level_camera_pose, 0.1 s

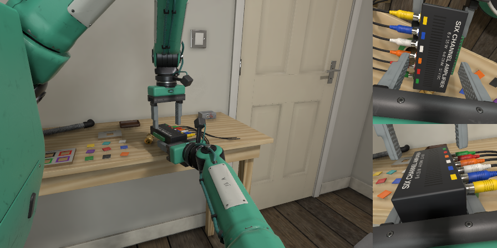R -53 277 669, -56 7 82, 83 1 56, 60. L -62 217 685, -1 100 -3, -83 -2 -56, 73. Camera 324, 0 31 95, 100 0 0
R487569417444507582583501556060 L485554421499600497417498444073

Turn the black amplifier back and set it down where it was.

R487569417444507582583501556050 L485558420499600498418498443073
